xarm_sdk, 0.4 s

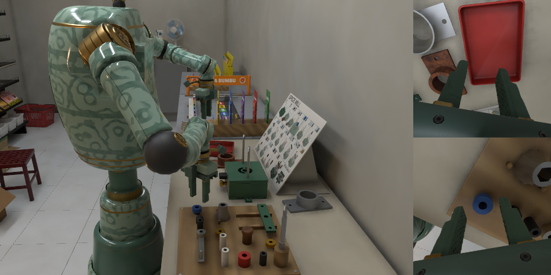R 263 -167 888, 1 1 -100, 71 -71 0, 42. L 307 331 1000, 1 0 -100, 49 87 0, 36. Base. Camera 242 -1132 1431, 4 94 -34, 100 -4 0
right.set_servo_cartesian([262.8, -166.7, 888.2, -180.0, -0.5, 44.9])
right.set_gripper_position(324)
left.set_servo_cartesian([306.8, 330.5, 999.5, 179.9, 0.3, 150.4])
left.set_gripper_position(275)
base.move(0.0, 0.0, 0.0)

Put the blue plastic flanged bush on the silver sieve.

right.set_servo_cartesian([254.5, -172.4, 856.9, -180.0, -0.4, 44.7])
left.set_servo_cartesian([306.8, 330.3, 999.6, 179.9, 0.3, 150.4])
